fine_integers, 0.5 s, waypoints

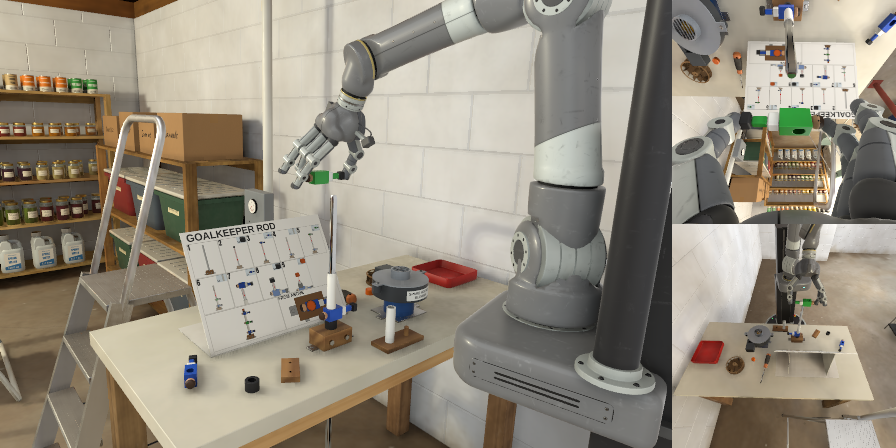R 602 -58 418, 46 -9 -88, 23 97 2, 106, tips 0 -68 176, 30 95 176, 0 62 178, -30 95 176. Base. Camera -120 818 546, 60 -77 -22, -78 -62 2
60216,-5752,41754,3198,26364,-526,10612,0,-6785,17613,3034,9506,17602,0,6157,17793,-3034,9539,17602,0,0,0

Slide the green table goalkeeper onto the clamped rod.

60257,-5772,41728,3199,26356,-524,9119,0,-4058,17592,3034,9571,17528,0,2186,17307,-3034,9546,17595,-5302,-2,7
